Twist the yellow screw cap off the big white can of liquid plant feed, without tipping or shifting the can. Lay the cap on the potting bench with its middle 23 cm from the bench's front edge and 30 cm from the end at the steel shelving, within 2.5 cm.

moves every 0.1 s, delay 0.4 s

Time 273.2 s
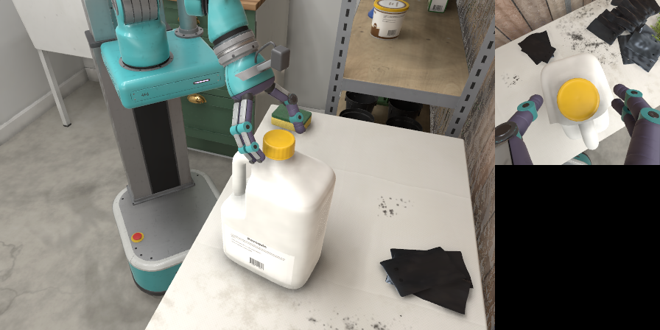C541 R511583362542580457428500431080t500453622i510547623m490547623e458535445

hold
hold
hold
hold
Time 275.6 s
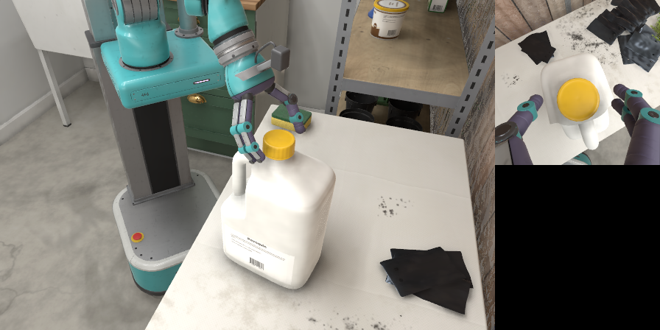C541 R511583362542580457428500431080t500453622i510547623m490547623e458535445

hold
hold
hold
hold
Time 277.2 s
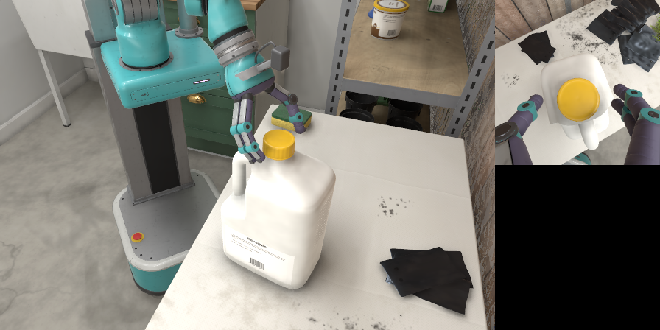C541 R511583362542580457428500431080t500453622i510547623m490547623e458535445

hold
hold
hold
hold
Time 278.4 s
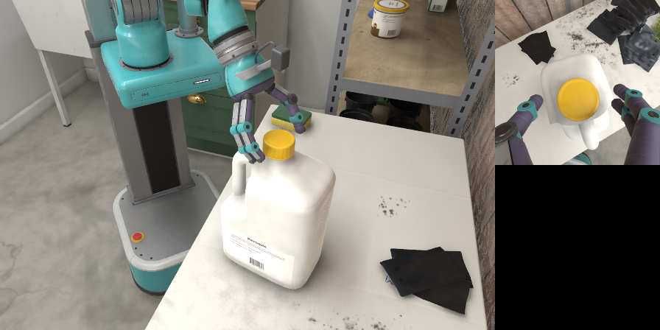C541 R511583362542580457428500431080t500453622i510547623m490547623e458535445

hold
hold
hold
hold
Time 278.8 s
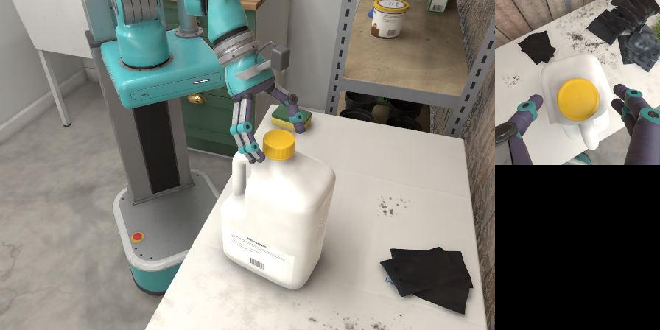C541 R511583362542580457428500431080t500453622i510547623m490547623e458535445

hold
hold
hold
hold
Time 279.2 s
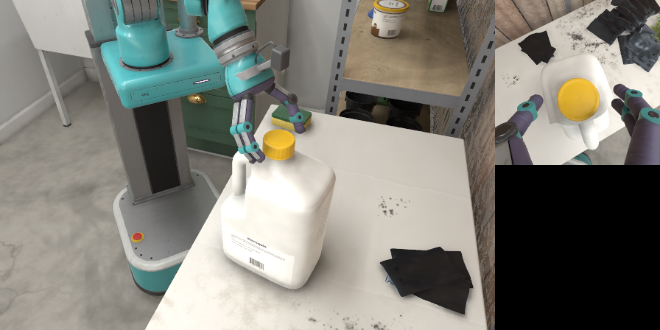C541 R511583362542580457428500431080t500453622i510547623m490547623e458535445

hold
hold
hold
hold
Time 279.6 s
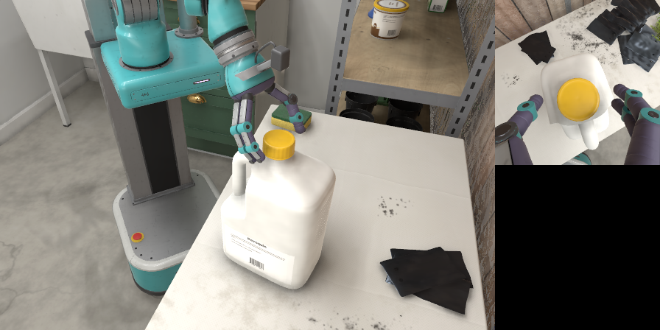C541 R511583362542580457428500431080t500453622i510547623m490547623e458535445

hold
hold
hold
hold
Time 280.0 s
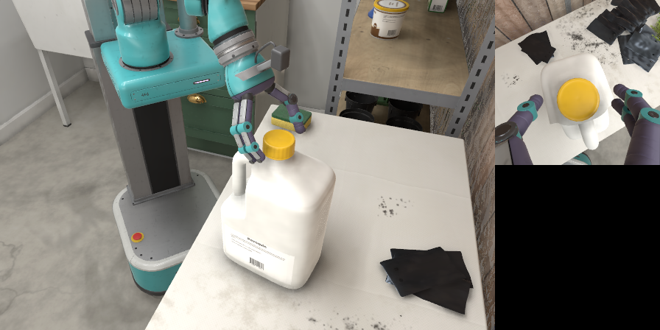C541 R511583362542580457428500431080t500453622i510547623m490547623e458535445

hold
hold
hold
hold
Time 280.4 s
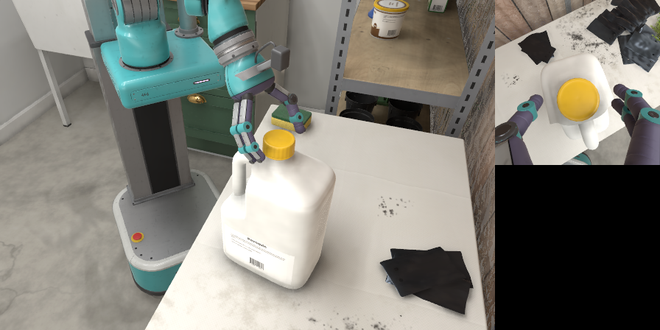C541 R511583362542580457428500431080t500453622i510547623m490547623e458535445

hold
hold
hold
hold
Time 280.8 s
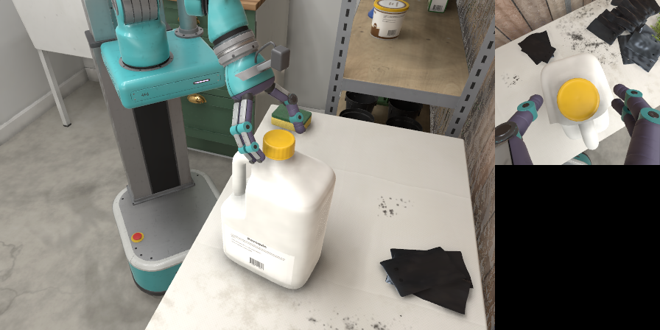C541 R511583362542580457428500431080t500453622i510547623m490547623e458535445

hold
hold
hold
hold
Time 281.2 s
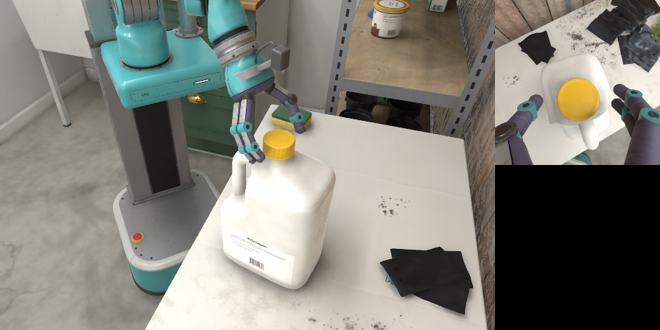C541 R511583362542580457428500431080t500453622i510547623m490547623e458535445

hold
hold
hold
hold
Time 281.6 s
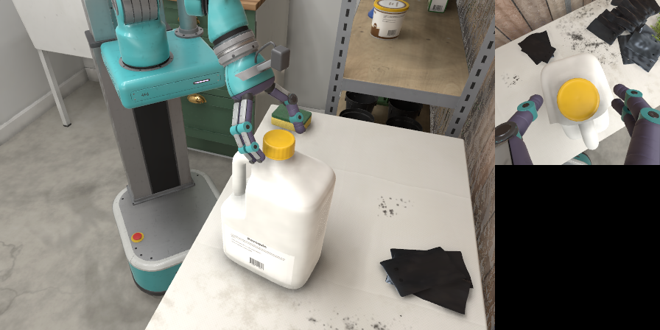C541 R511583362542580457428500431080t500453622i510547623m490547623e458535445

hold
hold
hold
hold
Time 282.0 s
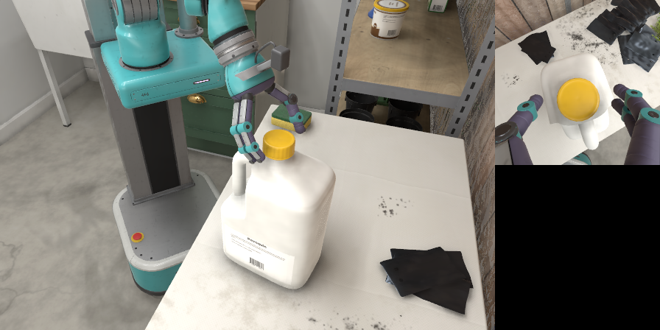C541 R511583362542580457428500431080t500453622i510547623m490547623e458535445

hold
hold
hold
hold
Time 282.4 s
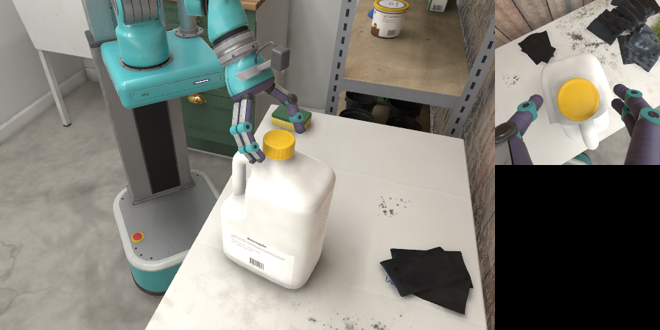C541 R511583362542580457428500431080t500453622i510547623m490547623e458535445

hold
hold
hold
hold
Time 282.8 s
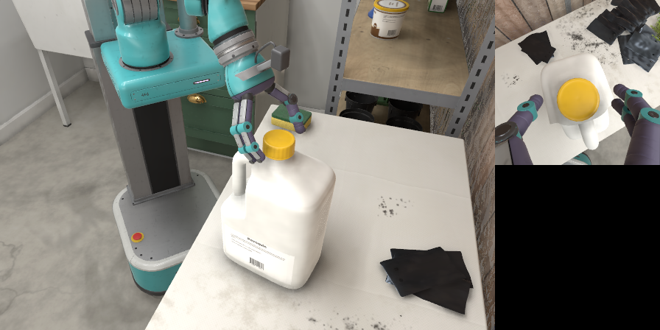C541 R511583362542580457428500431080t500453622i510547623m490547623e458535445

hold
hold
R501500500500506500500t500506500i500492500m500492500
R501500500500512501500i500490500m500490500
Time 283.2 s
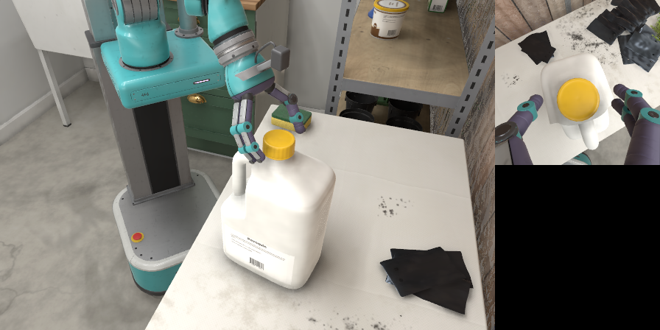C541 R511583362542580457428500431080t500453622i510547623m490547623e458535445

R501499501501518501500i500496500m500496500
R501499501501524501500i500496500m500496500
R502500501501527501500i500497500
R502500501501526501500t500502500
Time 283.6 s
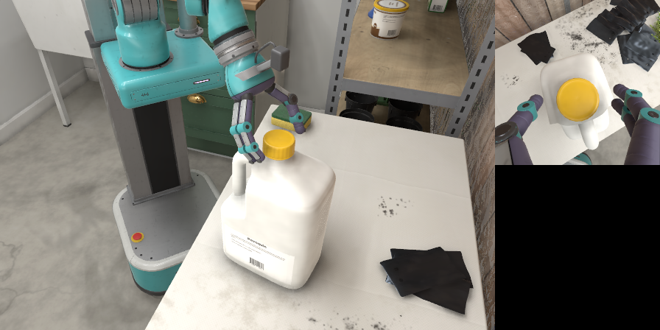C541 R511583362541580456426500433077t500454622i510546623m490545623e458535446

R502500500501523500500t500503500
R501499500501519500500i500498500m500498500
R501500500500513500500t500510500i500492499m500491499
R500500500500508500500t500501500i500498500m500498500
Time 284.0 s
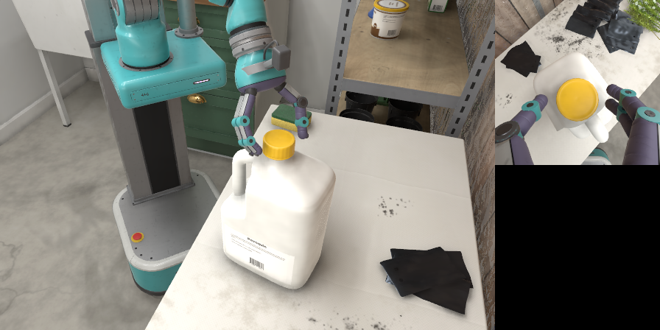C541 R511583362524581447409500459066t500458622i510539623m490538623e462535448

R500500500500504500500t500510499i500493499m500493499
Rt500497500i500504500m500504500
hold
hold
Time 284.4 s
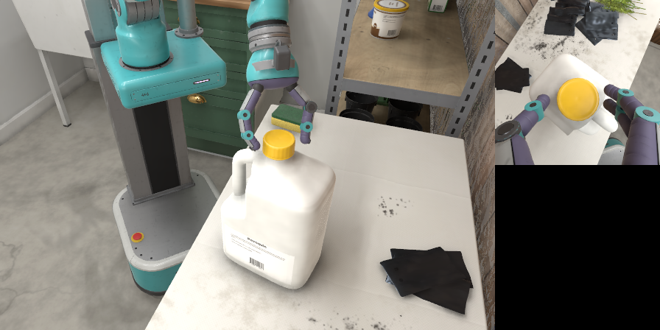C541 R511583362509582443401500485058t500462622i510535623m490535623e468540448

hold
hold
hold
hold
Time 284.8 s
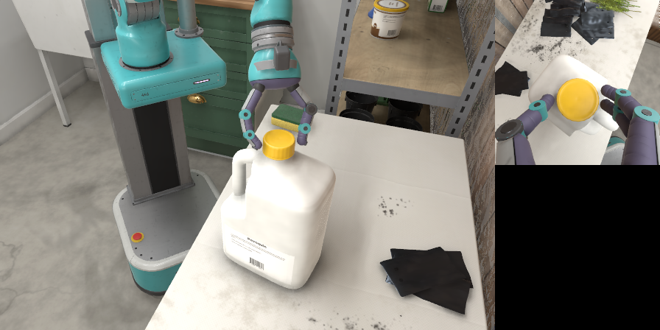C541 R511583362507582443401500488055t500465622i510534623m490534623e468541448

hold
hold
hold
hold
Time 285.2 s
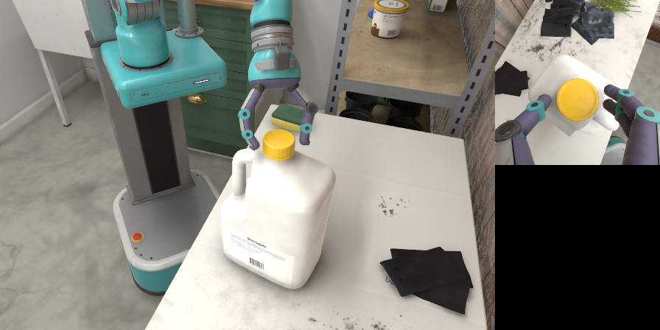C541 R511583362507582443401500488059t500462622i510536623m490536623e468541448

hold
hold
hold
hold
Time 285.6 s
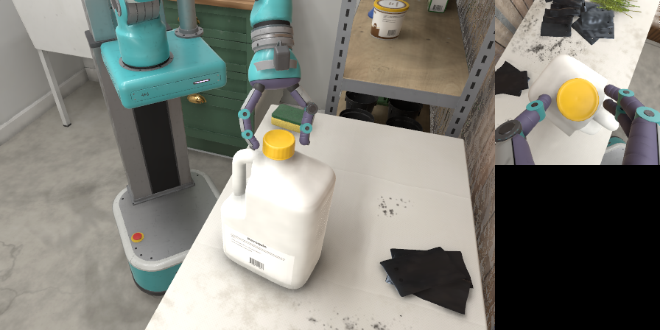C541 R511583362507582443401500488060t500462622i510536623m490536623e468541448

hold
hold
hold
hold
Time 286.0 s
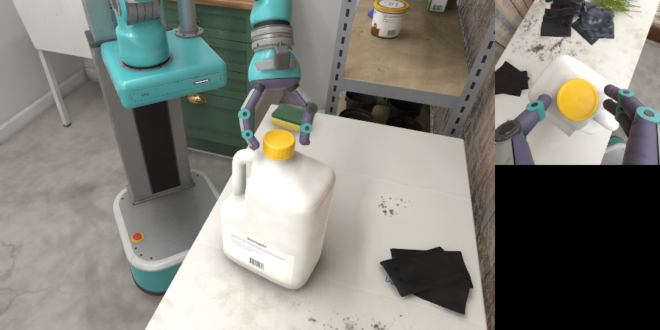C541 R511583362507582443401500488060t500462622i510536623m490536623e468541448

hold
hold
hold
hold
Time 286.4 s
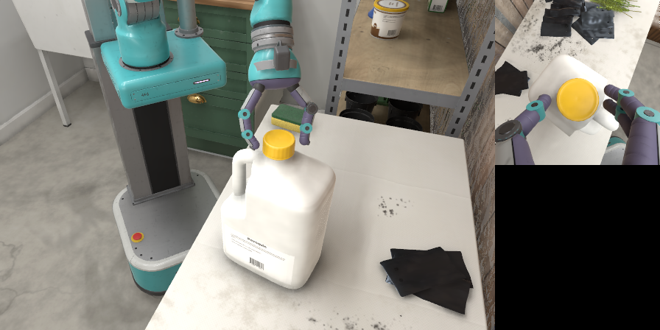C541 R511583362507582443401500488060t500462622i510536623m490536623e468541448

hold
hold
hold
hold
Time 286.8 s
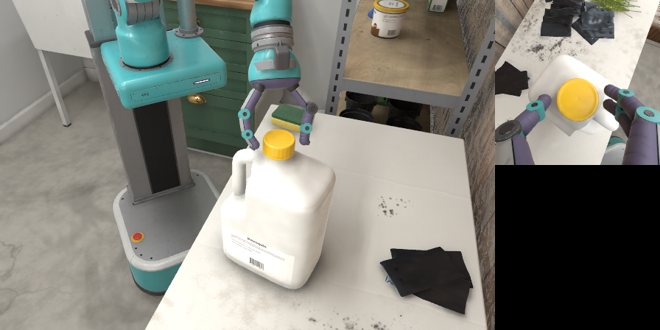C541 R511583362507582443401500488060t500462622i510536623m490536623e468541448

hold
hold
hold
hold
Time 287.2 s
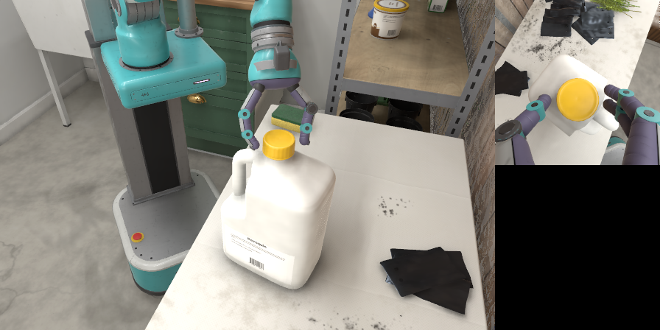C541 R511583362507582443401500488060t500462622i510536623m490536623e468541448

hold
hold
hold
hold
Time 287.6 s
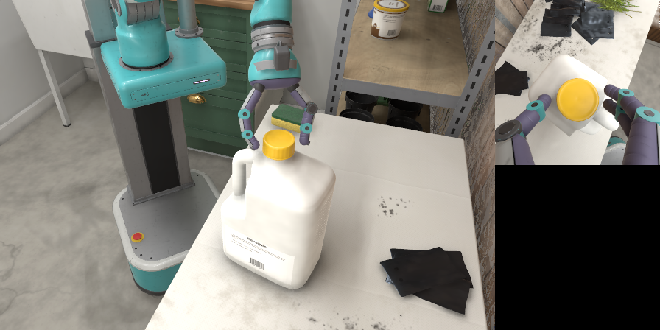C541 R511583362507582443401500488060t500462622i510536623m490536623e468541448

hold
hold
hold
hold
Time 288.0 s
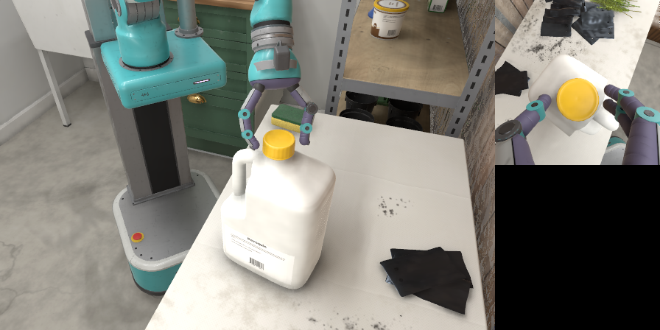C541 R511583362507582443401500488060t500462622i510536623m490536623e468541448

hold
hold
hold
hold
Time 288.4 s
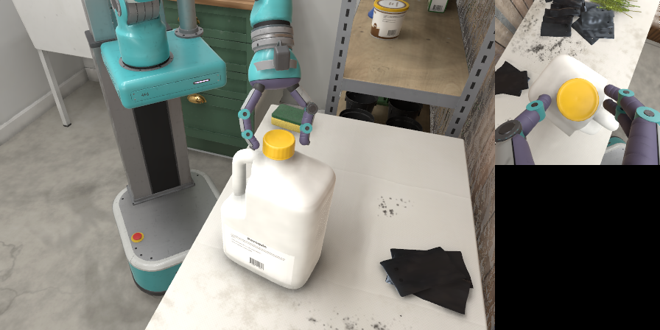C541 R511583362507582443401500488060t500462622i510536623m490536623e468541448

hold
hold
hold
hold
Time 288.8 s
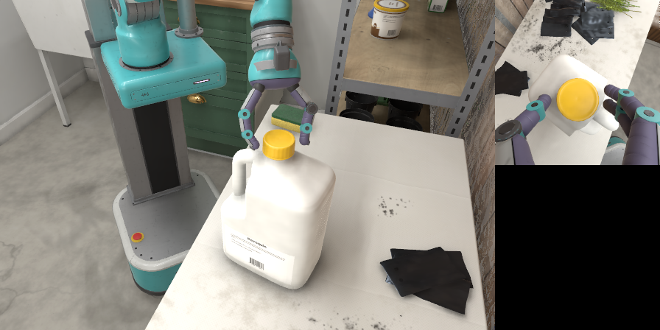C541 R511583362507582443401500488060t500462622i510536623m490536623e468541448

hold
hold
hold
hold
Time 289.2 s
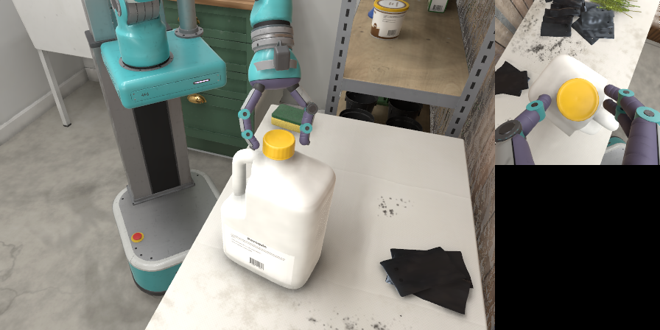C541 R511583362507582443401500488060t500462622i510536623m490536623e468541448

hold
hold
hold
hold
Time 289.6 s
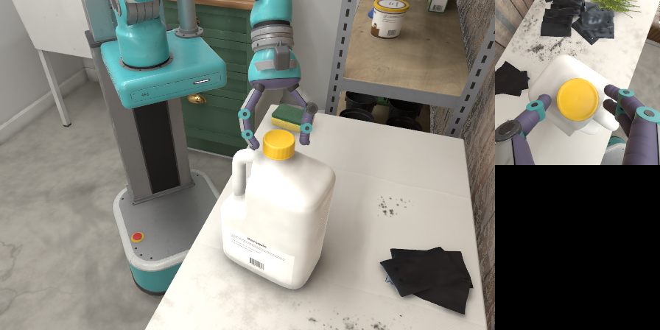C541 R511583362507582443401500488060t500462622i510536623m490536623e468541448

hold
hold
hold
hold
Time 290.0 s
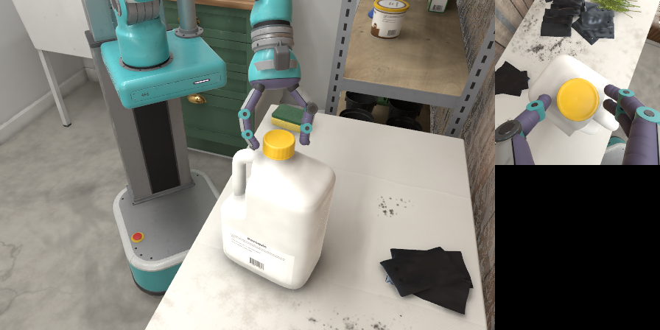C541 R511583362507582443401500488060t500462622i510536623m490536623e468541448

hold
hold
hold
hold
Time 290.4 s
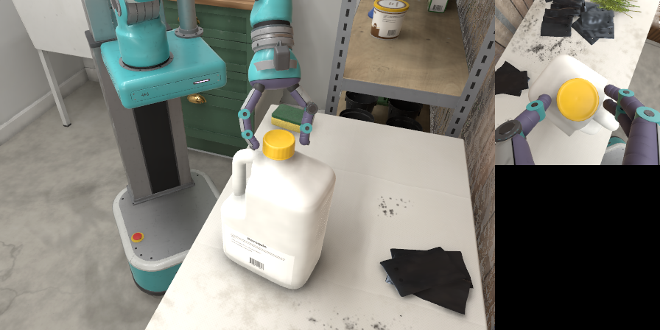C541 R511583362507582443401500488060t500462622i510536623m490536623e468541448

hold
hold
hold
hold
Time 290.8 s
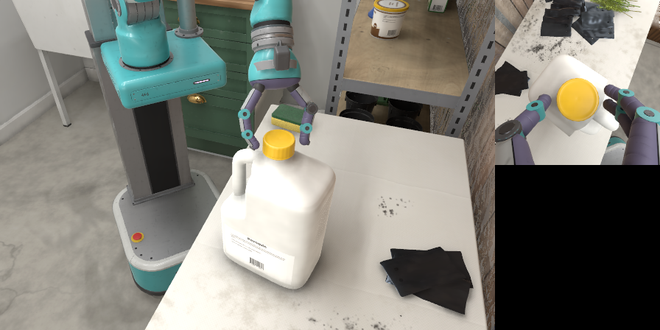C541 R511583362507582443401500488060t500462622i510536623m490536623e468541448

hold
hold
hold
hold
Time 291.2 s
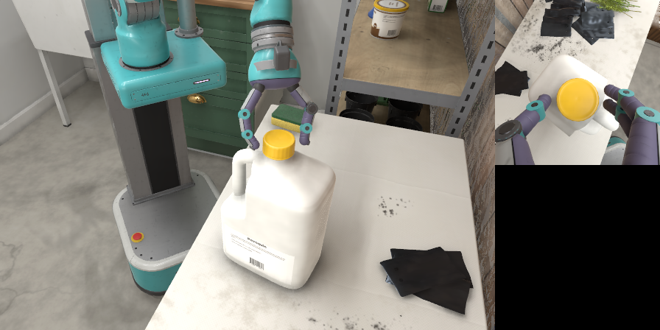C541 R511583362507582443401500488060t500462622i510536623m490536623e468541448

hold
hold
hold
hold
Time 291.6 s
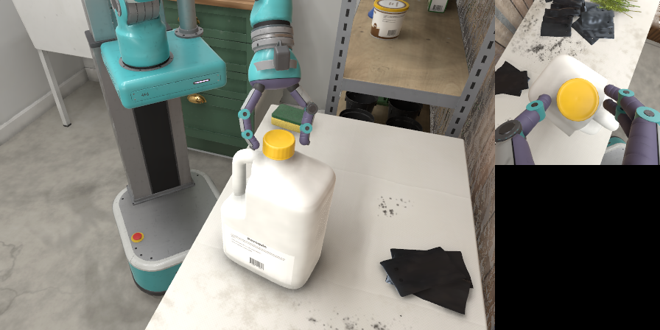C541 R511583362507582443401500488060t500462622i510536623m490536623e468541448

hold
hold
hold
hold
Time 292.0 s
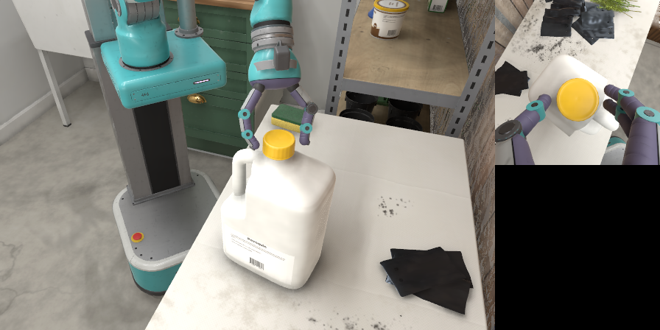C541 R511583362507582443401500488060t500462622i510536623m490536623e468541448

hold
Rt500503500i500496500m500497500
Rt500505500i500495500m500495500
Rt500505500i500495500m500495500
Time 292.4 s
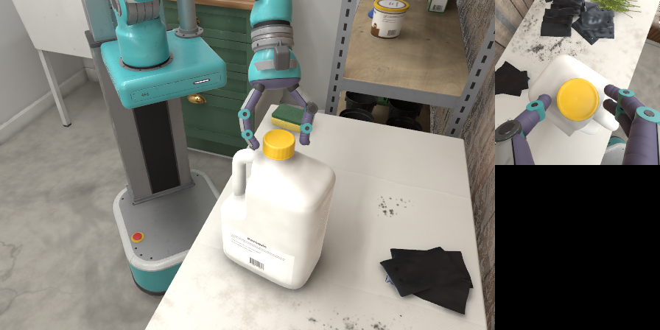C541 R511583362507582443401500488060t500462622i510536623m490536623e468541448

Rt500505500i500495500m500495500
Rt500505500i500495500m500495500
Rt500505500i500495500m500495500
Rt500505500i500495500m500495500
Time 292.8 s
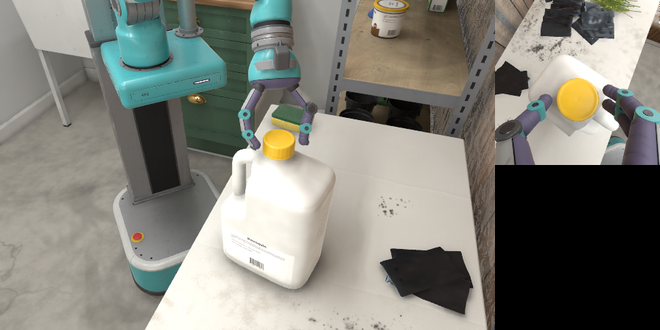C541 R511583362507582443401500488053t500465622i510533623m490534623e468541448

Rt500501500i500499500m500495500
Rt500505499i500497499m500497499
Rt500517495i500488497m500488497
Rt500528490i500479494m500480494
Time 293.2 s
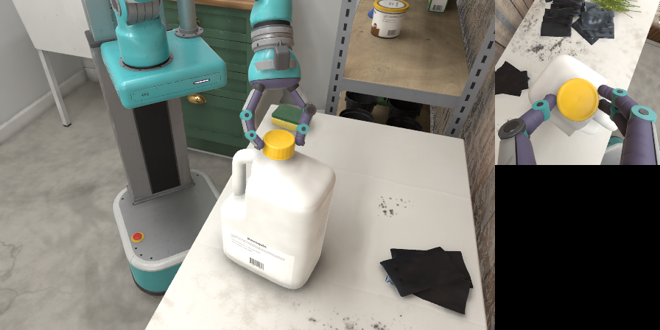C541 R511583362507582443401500488044t500470622i510529623m490529623e468541448

Rt500531488i500476493m500477493
Ri500475493m500476493
R500502499t500530488
R500505499
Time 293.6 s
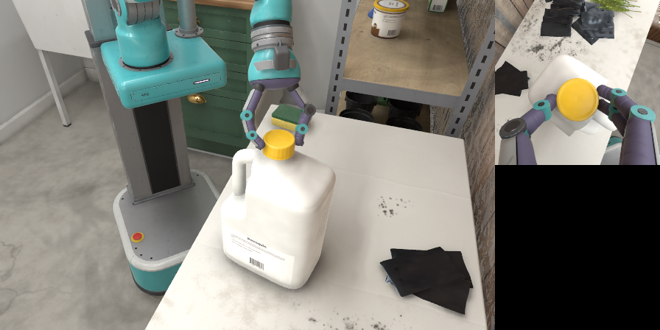C541 R511583362507582443401500488041t500472622i510527623m490527623e468541448

R500507498
R500509498
R500509498
hold
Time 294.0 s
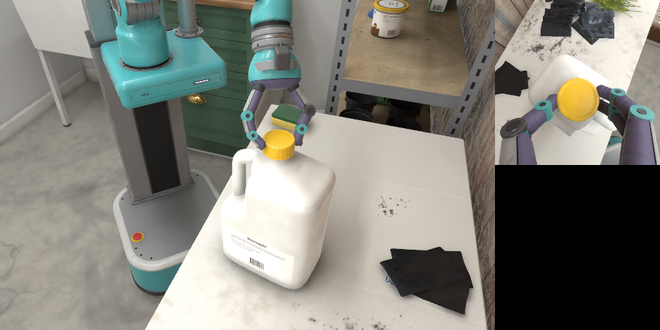C541 R511583362507582443401500488039t500473622i510527623m490526623e469541448

hold
hold
hold
hold
